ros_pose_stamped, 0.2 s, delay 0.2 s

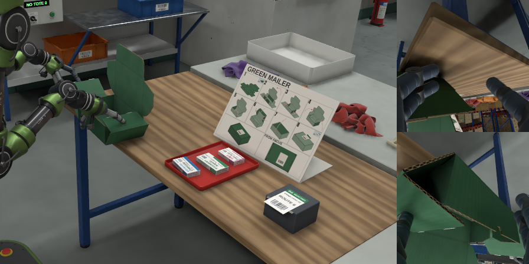R 468 -95 857, 51 35 -78, -72 68 -16, 126, tips 0 -74 146, 12 74 147, -12 74 147. L 567 287 844, 47 -55 -69, 83 55 13, 60, tips 0 39 146, 12 -38 147, -12 -38 146. Base. Camera -458 -1594 1748, 61 65 -46, 75 -65 7
right_pose: {position: {x: 0.4678, y: -0.0952, z: 0.8573}, orientation: {x: -0.397, y: 0.857, z: 0.055, w: 0.324}}
right_gripper: {position: 0.1261}
right_thumb: {thumb_x: 0.0000, thumb_y: -0.0738, thumb_z: 0.1459}
right_index: {index_x: 0.0115, index_y: 0.0736, index_z: 0.1469}
right_middle: {middle_x: -0.0115, middle_y: 0.0738, middle_z: 0.1467}
left_pose: {position: {x: 0.5674, y: 0.2875, z: 0.8444}, orientation: {x: 0.457, y: 0.797, z: -0.132, w: 0.372}}
left_gripper: {position: 0.0597}
left_thumb: {thumb_x: 0.0000, thumb_y: 0.0389, thumb_z: 0.1457}
left_index: {index_x: 0.0115, index_y: -0.0380, index_z: 0.1465}
left_middle: {middle_x: -0.0115, middle_y: -0.0379, middle_z: 0.1464}
base: {forward: 0.0000, left: 0.0000, turn_left: 0.000}

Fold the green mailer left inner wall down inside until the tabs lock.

right_pose: {position: {x: 0.4665, y: -0.0941, z: 0.8500}, orientation: {x: -0.397, y: 0.860, z: 0.071, w: 0.313}}
right_gripper: {position: 0.1153}
right_thumb: {thumb_x: 0.0000, thumb_y: -0.0623, thumb_z: 0.1500}
right_index: {index_x: 0.0115, index_y: 0.0726, index_z: 0.1462}
right_middle: {middle_x: -0.0115, middle_y: 0.0730, middle_z: 0.1468}
left_pose: {position: {x: 0.5729, y: 0.2395, z: 0.8662}, orientation: {x: 0.485, y: 0.790, z: -0.146, w: 0.345}}
left_gripper: {position: 0.0603}
left_thumb: {thumb_x: 0.0000, thumb_y: 0.0386, thumb_z: 0.1457}
left_index: {index_x: 0.0115, index_y: -0.0383, index_z: 0.1466}
left_middle: {middle_x: -0.0115, middle_y: -0.0382, middle_z: 0.1464}
